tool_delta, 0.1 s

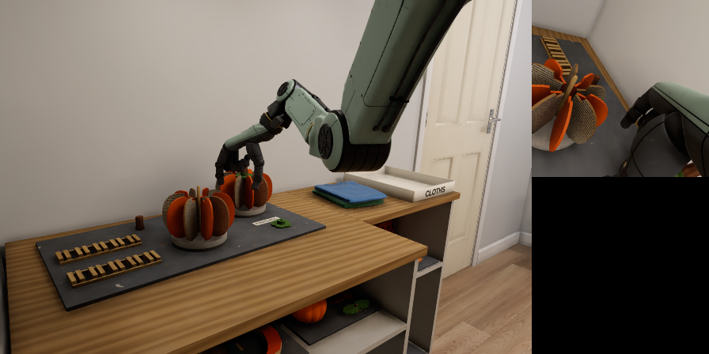R -67 247 943, -6 100 -2, -95 -5 30, 51, tips 20 9 148, 20 107 150, 8 52 89, -13 49 79. Base. Camera 386, 1 24 97, 100 -2 0

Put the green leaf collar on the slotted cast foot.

R488461510502476496485t502511484i501489490m500500500r500500500 B500500500
